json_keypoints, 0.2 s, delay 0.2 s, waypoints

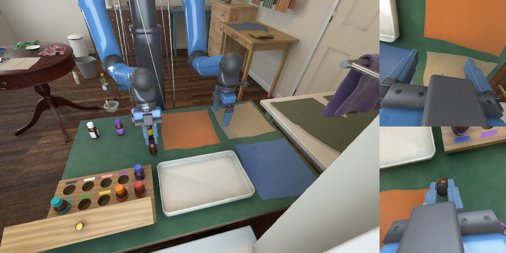R 551 -55 85, 34 -1 -94, -1 -100 0, 21. L 498 244 112, 0 0 -100, -100 0 0, 94. Base. Camera 1023 -44 569, -71 21 -67, 25 97 3
{"right": {"points": [509.3, -54.0, 198.1, 550.9, -33.9, 85.4, 550.3, -75.3, 85.4]}, "left": {"points": [498.5, 244.3, 231.8, 441.3, 244.1, 111.8, 555.3, 244.0, 111.7]}, "base": [0.0, 0.0, 0.000]}

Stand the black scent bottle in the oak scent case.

{"right": {"points": [509.9, -57.3, 224.4, 551.9, -48.2, 112.0, 551.6, -68.2, 112.0]}, "left": {"points": [498.2, 244.1, 232.3, 441.0, 243.9, 112.4, 555.0, 243.8, 112.3]}, "base": [0.3, 0.1, 0.000]}
